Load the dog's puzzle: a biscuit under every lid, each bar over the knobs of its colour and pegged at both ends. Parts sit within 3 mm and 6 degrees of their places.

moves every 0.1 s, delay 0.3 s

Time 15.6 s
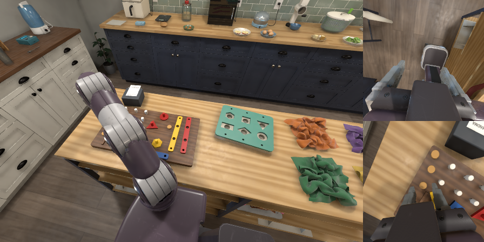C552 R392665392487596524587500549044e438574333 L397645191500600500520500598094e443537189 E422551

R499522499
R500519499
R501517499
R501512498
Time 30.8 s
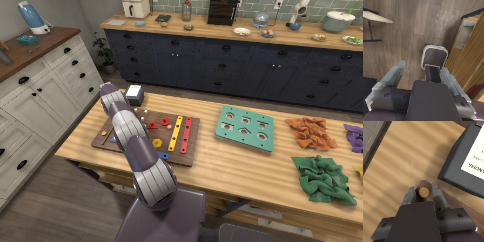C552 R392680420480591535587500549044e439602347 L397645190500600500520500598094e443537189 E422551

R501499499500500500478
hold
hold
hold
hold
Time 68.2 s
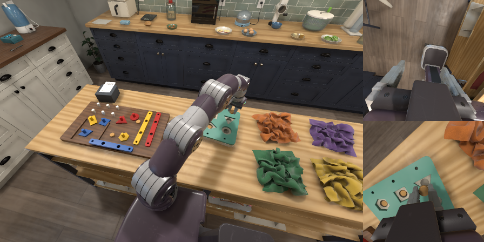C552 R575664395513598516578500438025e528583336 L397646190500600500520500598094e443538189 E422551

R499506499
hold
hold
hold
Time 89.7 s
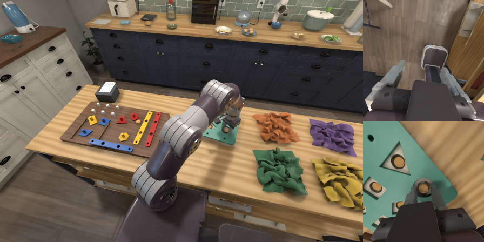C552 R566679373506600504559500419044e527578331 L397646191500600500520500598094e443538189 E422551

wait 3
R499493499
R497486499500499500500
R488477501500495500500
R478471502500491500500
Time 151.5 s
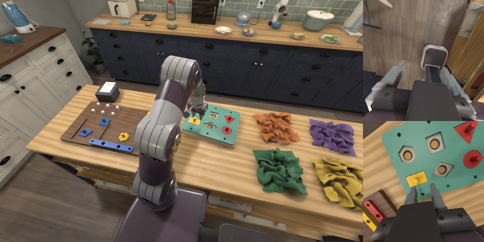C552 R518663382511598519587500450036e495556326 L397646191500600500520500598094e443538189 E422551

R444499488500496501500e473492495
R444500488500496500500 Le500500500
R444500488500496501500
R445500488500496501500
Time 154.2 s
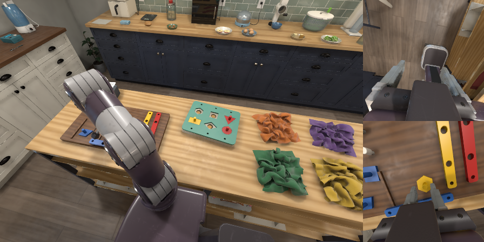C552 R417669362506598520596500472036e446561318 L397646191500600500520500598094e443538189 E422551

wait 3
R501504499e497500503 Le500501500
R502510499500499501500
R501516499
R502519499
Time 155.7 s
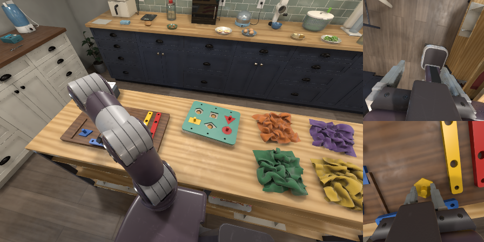C552 R418679362505598520596500473036e443566321 L397646191500600500520500598094e444538189 E422551

R501499499500500500500
hold
hold
hold
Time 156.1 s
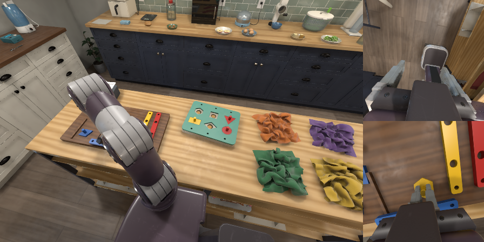C552 R418679362505598520596500473015e443566321 L397646191500600500520500598094e444538189 E422551

R500493500
R501485500
R507474502
R515466505
R528465511
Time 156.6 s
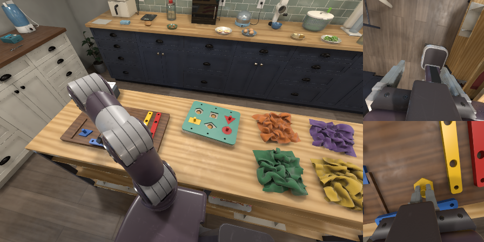C552 R418677362505598520596500473015e444565320 L397646191500600500520500598094e444538189 E422551

R539470517500501499500
R546478521
R550485522500501499500
R552490522
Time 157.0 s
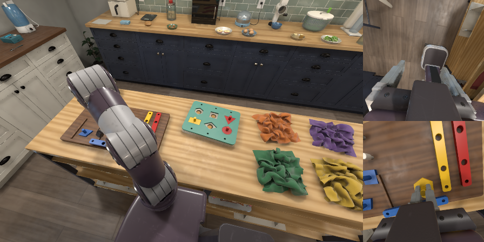C552 R426665365505598520596501473015e453556318 L397646191500600500520500598094e444538189 E422551

R552494522500501499500
R552496522500501499500
R553498523500502499500
R553499523
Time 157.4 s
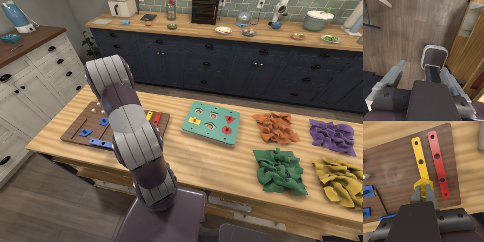C552 R445659374505598520596501472015e464552321 L397646191500600500520500598094e443538189 E422551

R553499523
R552499523501501499500
R552499522
R553500522
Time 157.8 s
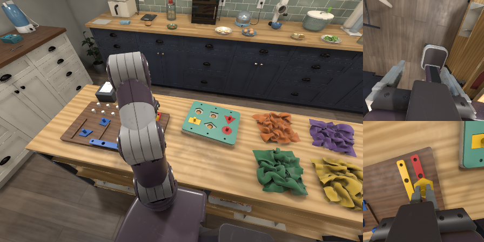C552 R466659384505598519596501471015e474553326 L397646191500600500520500598094e443538189 E422551

R553500522500501499500
R552500523
R551501522501502499500
R552504522
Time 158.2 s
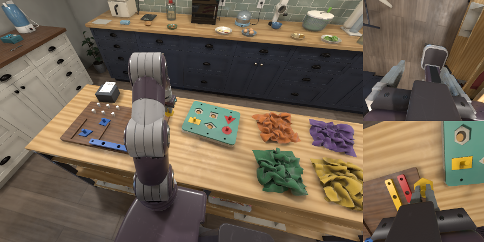C552 R488659394506598520595501470015e485557332 L397646191500600500520500598094e443538189 E422551

R552506522
R550511521500501499500
R547515520
R538521516
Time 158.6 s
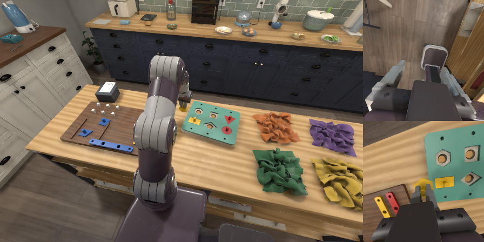C552 R508660403506598520595501468015e495564338 L397646191500600500520500598094e443538189 E422551

R527524511
R515520506
R506514502501501500500
R501507499
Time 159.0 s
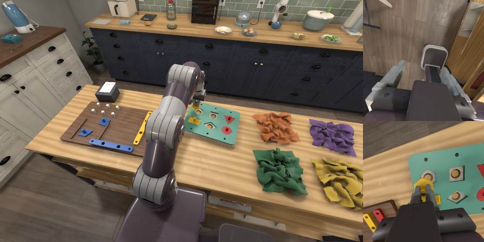C552 R526667411506598519595500468015e504576344 L397646190500600500520500598094e443538188 E422551

hold
hold
R500499500
hold
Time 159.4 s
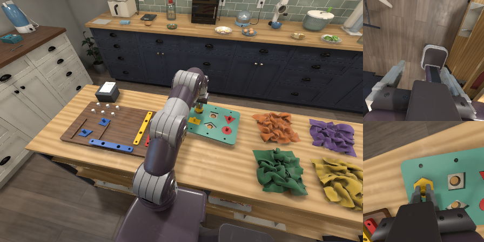C552 R528672412506598520594500467015e505579346 L397646190500600500520500598094e443538189 E422551

hold
hold
hold
hold
hold
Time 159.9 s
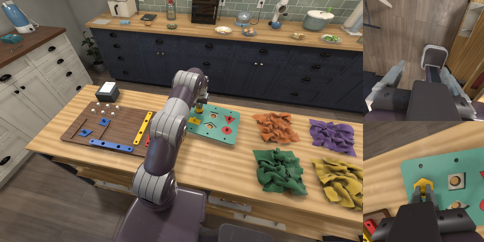C552 R528672412507598520594500467015e505579346 L397646190500600500520500598094e443538189 E422551

R498499499
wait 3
R500500499
R499502498501501500500
R499503498
R499504498501501499500
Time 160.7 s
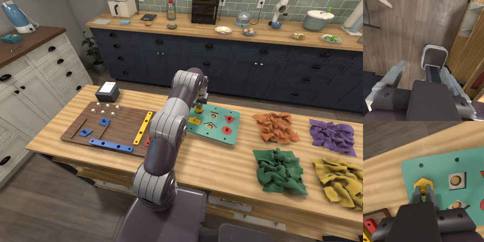C552 R528673412507598520594500467015e505579346 L397646190500600500520500598094e443538189 E422551

R499504498
R499504499
R500504499
R500504499
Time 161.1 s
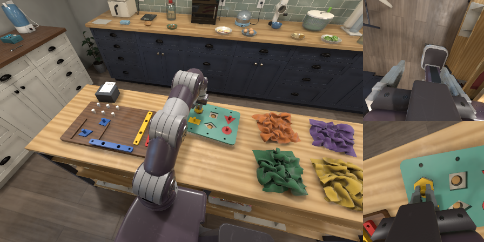C552 R528674412507598521594500466015e505579346 L397646190500600500520500598094e443538189 E422551

R500504499
R499505499
R498506499
R498504499
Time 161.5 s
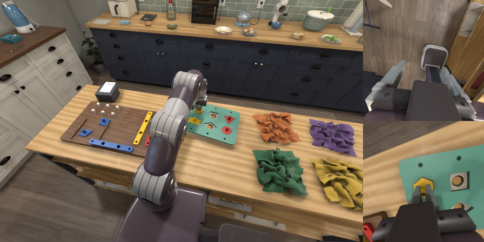C552 R528676412508598521594500466015e505581346 L397646190500600500520500598094e443538189 E422551

R498502499
hold
hold
hold
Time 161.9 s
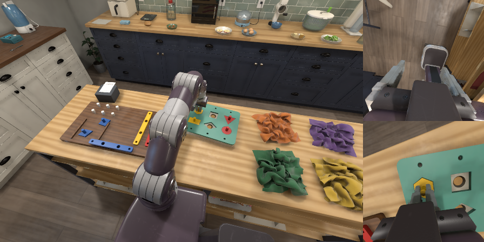C552 R528678412508598521594500466015e505582347 L396646190500600500520500598094e443538189 E422551

R499499500500500500500
hold
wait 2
R499499499
hold
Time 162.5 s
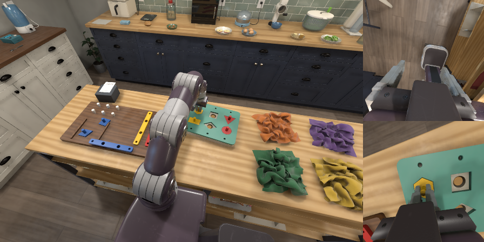C552 R528678412508598521594500466015e505582347 L397646190500600500520500598094e443538189 E422551

hold
hold
R499499499500500500521
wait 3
R500497500
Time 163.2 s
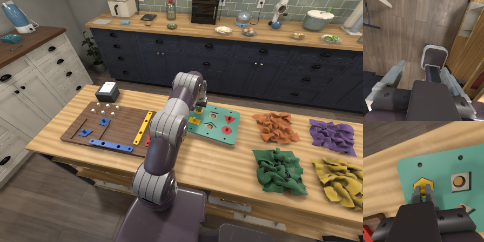C552 R528678412508598521594500466032e505581347 L397646190500600500520500598094e443538189 E422551

R500494499
R497488499
R490478498500498500500
R480471497500495500500
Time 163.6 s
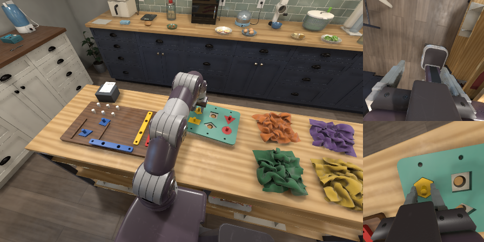C552 R528678412508598521594500466036e505581346 L397646190500600500520500598094e443538189 E422551

R466472495501492500500
R454478493501489500500
R447485492500487500500
R445491492500486501500
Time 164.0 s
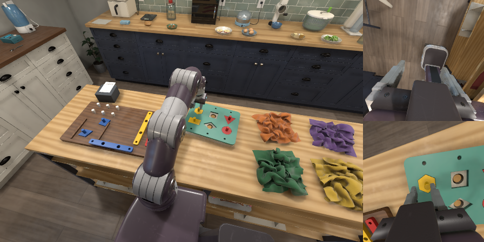C552 R522669411507597522595500470036e500573343 L397646190500600500520500598094e443538189 E422551

R445495491500487501500
R444496491500487501500
R444497491500486500500
R444499492501486500500
